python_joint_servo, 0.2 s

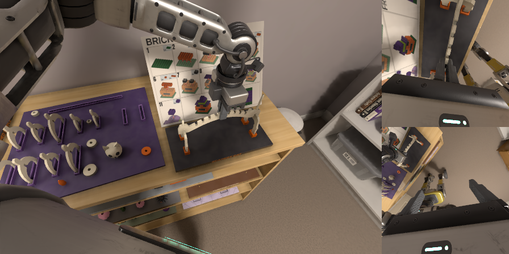R joints 168 40 -127 87 -37 115 -141, 314 -250 554, 0 0 -100, 0 -100 0, 110. L joints 101 13 -115 87 -77 68 12, 453 27 132, 0 0 -100, -84 -55 0, 5. Torso joints 482. Base. Head 17 53. Camera 109 21 506, 58 17 -80, 29 -96 0
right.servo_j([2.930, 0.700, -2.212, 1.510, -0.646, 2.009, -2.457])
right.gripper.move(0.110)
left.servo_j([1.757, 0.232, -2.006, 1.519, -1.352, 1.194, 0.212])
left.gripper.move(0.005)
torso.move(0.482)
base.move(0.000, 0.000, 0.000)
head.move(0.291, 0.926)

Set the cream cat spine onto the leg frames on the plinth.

right.servo_j([2.927, 0.700, -2.213, 1.505, -0.648, 2.011, -2.462])
left.servo_j([1.733, 0.224, -2.019, 1.510, -1.369, 1.174, 0.217])
left.gripper.move(0.000)
